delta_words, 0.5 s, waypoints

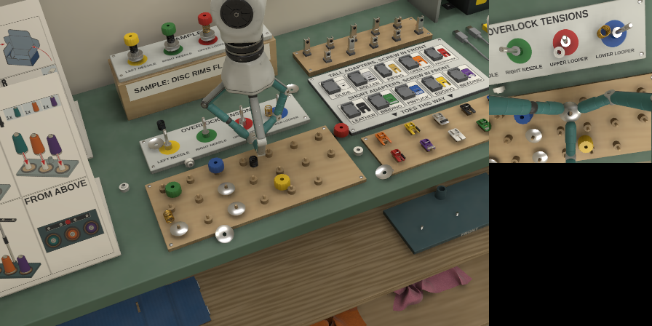R -43 709 758, 1 100 0, 95 -1 -32, 22, tips 0 -16 166, 15 9 167, -15 9 167. Base. Camera 732, -6 70 71, 100 9 0

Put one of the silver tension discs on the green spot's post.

R left 93 up 7 away 64 tipaway 0 close 15t500501500i497498499m504497498 B500500500
